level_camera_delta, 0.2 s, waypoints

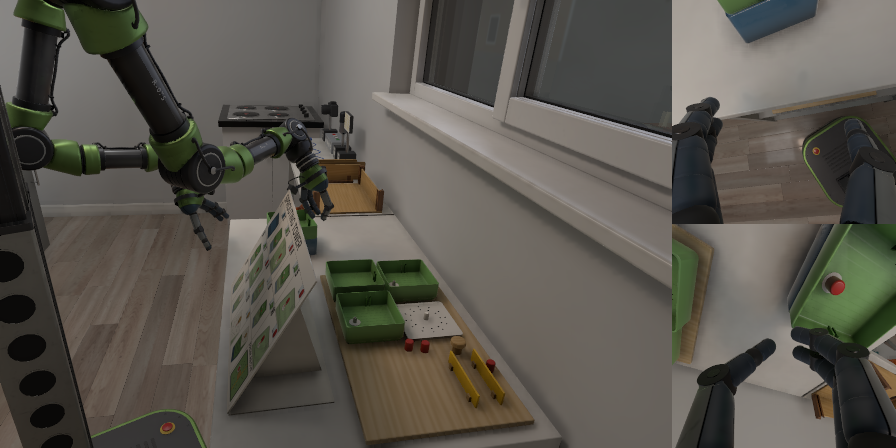R -25 493 1157, 16 97 17, -73 0 68, 16, tips 0 -17 145, 12 16 147, -12 16 147. L -329 566 1170, 53 84 13, -7 19 -98, 126, tips 0 75 145, 12 -74 147, -12 -74 147. Base. Camera 1513, 2 41 91, 100 -5 0

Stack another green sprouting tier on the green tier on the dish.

R532500467502525506501t500500500i500501500m500501500 L500500500 B500500500
